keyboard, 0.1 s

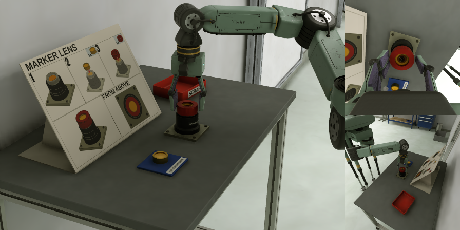R 45 639 1484, 0 100 0, 98 0 -20, 65. Camera 727, 0 41 91, 100 0 0

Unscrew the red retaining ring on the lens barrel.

> w1 e12
